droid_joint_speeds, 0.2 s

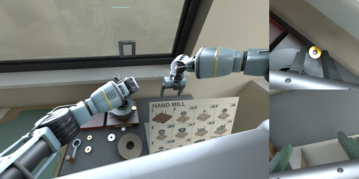R joints 112 48 -121 93 -82 69 -132, 485 -320 961, -2 -1 -100, -12 -99 1, 97. L joints 74 -6 -77 59 23 -84 84, 593 -33 921, 57 20 -80, 33 -94 0, 32. Torso joints 506. Base. Head -12 45. Camera 108 -17 1434, 69 -15 -71, -21 -98 0

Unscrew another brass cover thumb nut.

[0.00, 0.00, 0.00, 0.00, 0.00, 0.00, 0.00, 0.12, -0.02, 0.18, -0.02, 0.25, 0.05, 0.16, -0.27, 0.65, 0.000, 0.000, 0.000, 0.00, 0.00, 0.00]
